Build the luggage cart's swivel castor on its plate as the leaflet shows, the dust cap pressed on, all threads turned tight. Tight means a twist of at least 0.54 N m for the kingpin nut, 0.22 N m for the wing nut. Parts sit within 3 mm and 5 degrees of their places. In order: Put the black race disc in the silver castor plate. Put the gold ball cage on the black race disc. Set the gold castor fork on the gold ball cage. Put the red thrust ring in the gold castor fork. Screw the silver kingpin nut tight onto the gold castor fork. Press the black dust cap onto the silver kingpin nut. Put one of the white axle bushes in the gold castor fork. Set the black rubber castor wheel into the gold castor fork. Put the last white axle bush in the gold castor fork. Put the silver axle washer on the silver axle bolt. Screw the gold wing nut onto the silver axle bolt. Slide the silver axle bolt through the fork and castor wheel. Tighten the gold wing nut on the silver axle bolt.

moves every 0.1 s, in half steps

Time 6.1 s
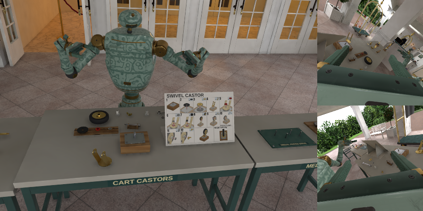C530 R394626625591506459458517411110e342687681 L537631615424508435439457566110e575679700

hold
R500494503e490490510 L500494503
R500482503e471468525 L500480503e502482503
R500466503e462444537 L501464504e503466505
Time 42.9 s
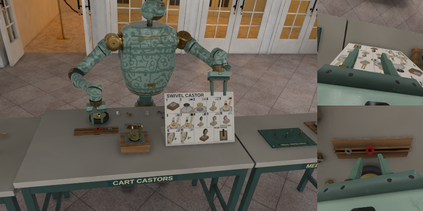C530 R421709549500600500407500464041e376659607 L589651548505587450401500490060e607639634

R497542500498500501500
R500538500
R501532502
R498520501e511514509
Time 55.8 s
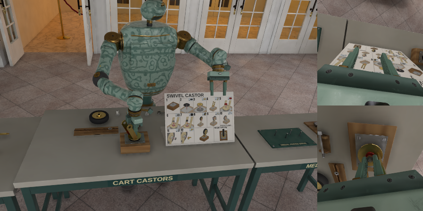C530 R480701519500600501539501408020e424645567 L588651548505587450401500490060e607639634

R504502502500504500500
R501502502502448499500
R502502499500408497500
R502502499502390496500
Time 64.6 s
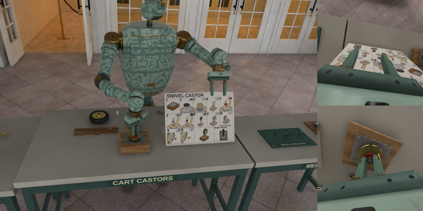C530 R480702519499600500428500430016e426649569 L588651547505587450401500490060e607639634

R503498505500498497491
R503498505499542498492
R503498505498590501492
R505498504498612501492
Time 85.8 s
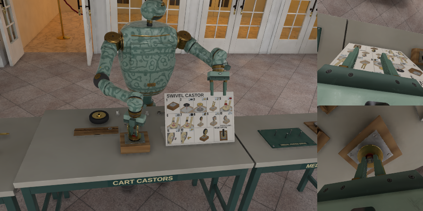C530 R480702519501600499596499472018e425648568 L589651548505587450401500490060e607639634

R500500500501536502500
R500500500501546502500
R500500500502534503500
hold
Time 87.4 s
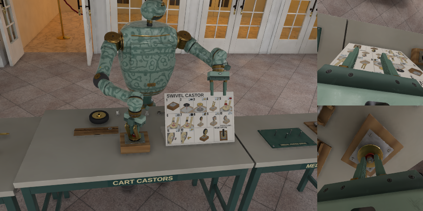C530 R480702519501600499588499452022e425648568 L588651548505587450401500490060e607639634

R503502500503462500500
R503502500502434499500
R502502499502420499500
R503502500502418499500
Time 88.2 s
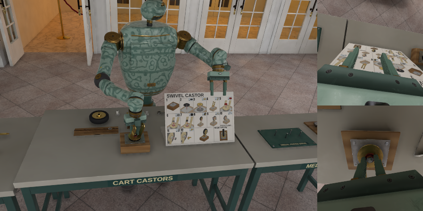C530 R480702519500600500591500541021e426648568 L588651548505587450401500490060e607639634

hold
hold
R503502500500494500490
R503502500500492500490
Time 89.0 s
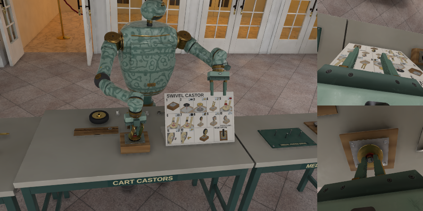C530 R480702519500600500595500531018e426648568 L589651548505587450401500490060e607639634

R501502502498556501500
R501502502498554501500
R501502502500554503500
R501502502500554503500
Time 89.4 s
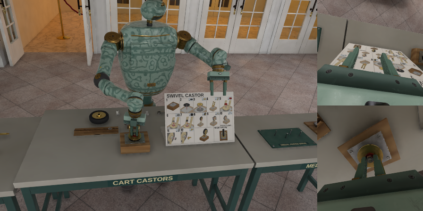C530 R480702519500600500599500486018e426647568 L588651548505587450401500490060e607639634

R501502502498554501500
R501502502500554500500
R501502502501554502500
R501502502501554502500
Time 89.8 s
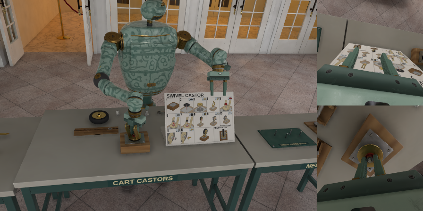C530 R480702519501600500586500449018e425647568 L588651548505587450401500490060e607639634

R502502503500554503500
R502502503500554503500
R502502503500554500500
R502502503500554500500
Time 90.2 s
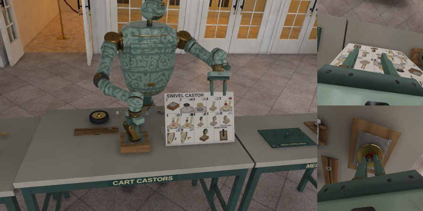C530 R480702519500600500559500420018e425647568 L588651548505587450401500490060e607639634

R502502503501554502500
R502502503500552500500
R504502502500532500500
R504502502502512499500
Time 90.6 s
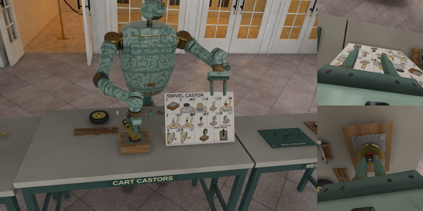C530 R479702519500600500530500405018e425647568 L588651548505587450401500490060e607639634

hold
hold
R500500500500500500500
hold
hold
hold
R500500500500500500500
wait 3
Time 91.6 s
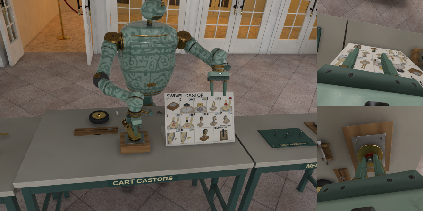C530 R479702519500600500530500405018e425647568 L589651548505587450401500490060e607639634

R501500502502496499510
R504502502502486499504
R503502500502460499500
R502502499502432499500
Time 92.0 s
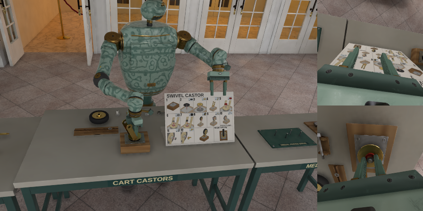C530 R480702519500600500550500414021e425647568 L588651548505587450401500490060e607639634

R502502499502420499500
R500502500502418499500
R500502500503420498500
R502502499503424498500
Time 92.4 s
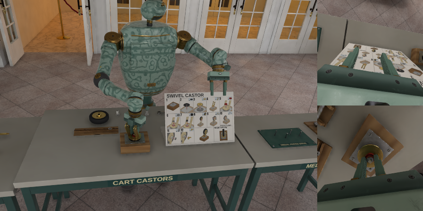C530 R480702519500600500587500452021e425647568 L589651548505587450401500490060e607639634

R503502500502452499500
hold
R501502502500498500500
hold
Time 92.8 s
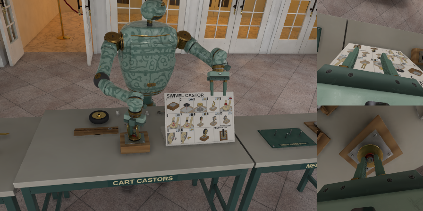C530 R480702519500600500596500471021e425647568 L588651548505587450401500490060e607639634

hold
R501502502500494500490
R503502500500492500490
R500502500500514500491
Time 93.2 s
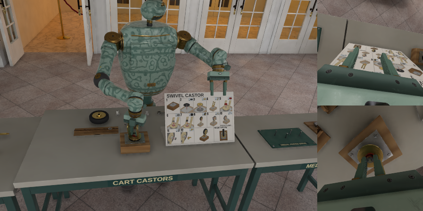C530 R480702519500600500596500473018e425647568 L588651548505587450401500490060e607639634

R501502502500540500491
R501502502501554502491
R501502502501558502500
R501502502498558501500
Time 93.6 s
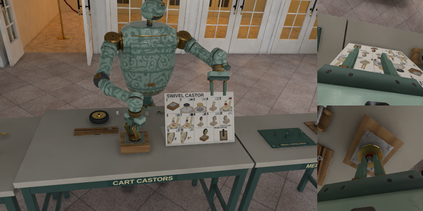C530 R480702519500600500579500439018e425647568 L588651548505587450401500490060e607639634

R501502502498556501500
R501502502500556500500
R501502502500558500500
R501502502501558502500
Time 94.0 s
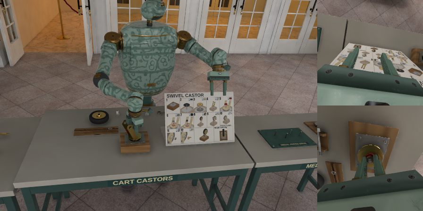C530 R480702519500600500547500412018e425647568 L588651548505587450401500490060e607639634

R501502502501552502500
R501502502500534500500
R501502502500514500492
R501502502500504500492
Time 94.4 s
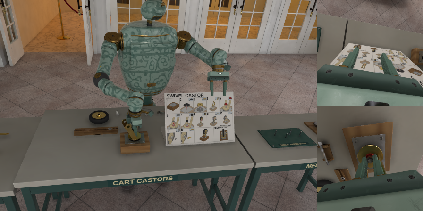C530 R480702519500600500529500404016e425646567 L589651548505587450401500490060e607639634

R501502502500502500492
hold
hold
R500500500500500500500
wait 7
R500500500500494500510
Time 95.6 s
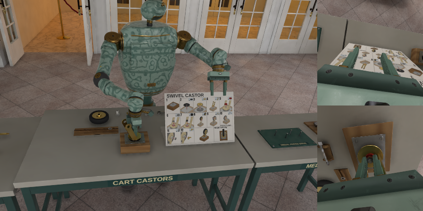C530 R480702519500600501530501405016e425646567 L589651548505587450401500490060e607639634

R500502500499482498506
R500502500500458497500
R500502500502434499500
R500502500502420499500
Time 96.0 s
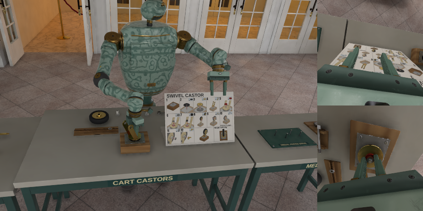C530 R480702519500600500556500417021e425647568 L589651548505587450401500490060e607639634

R500502500502418499500
R502502499502418499500
R502502499502424499500
R502502499502452499500
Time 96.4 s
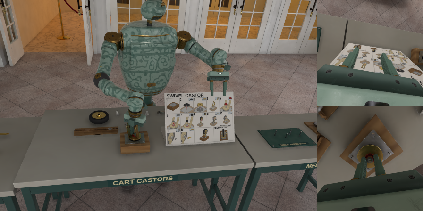C530 R480702519500600500595500468021e425647568 L588651548505587450401500490060e607639634

hold
hold
hold
R500502500500494500490
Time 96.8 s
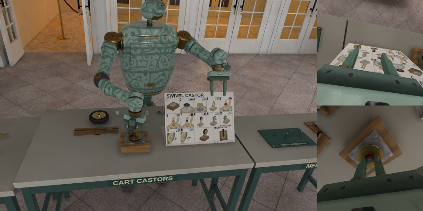C530 R480702519500600500596500471021e426647568 L588651548505587450401500490060e607639634

R500502500500492500490
R502502499500514500492
R500502500500540500492
R500502500498554501492
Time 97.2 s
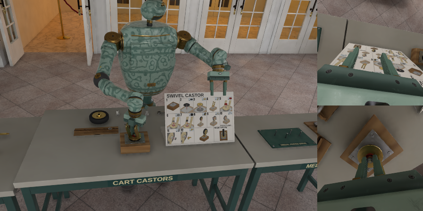C530 R480702519501600500590500457016e425647568 L589651548505587450401500490060e607639634

R500502500500558503500
R500502500498558501500
R500502500498556501500
R501502502500556503500
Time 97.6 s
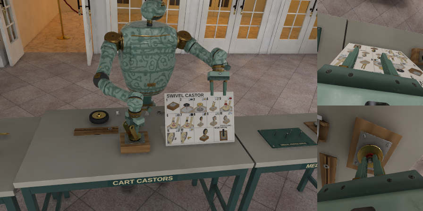C530 R480702519500600500565500424016e425647568 L589651548505587450401500490060e607639634

R501502502500556503500
R501502502498556501500
R501502502500554500500
R501502502500534500500
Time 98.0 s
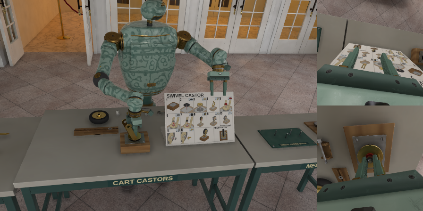C530 R480702519500600500531500405016e425646567 L589651548505587450401500490060e607639634

hold
hold
R500500500500500500500
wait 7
R500500500500498500510
R500500500500494500506
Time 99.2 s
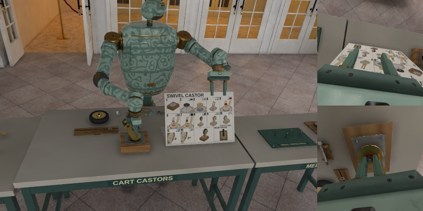C530 R480702519500600500530500405016e425646567 L589651548505587450401500490060e607639634

R501502502500486500500
R500502500502460499500
R500502500502432499500
R500502500502420499500
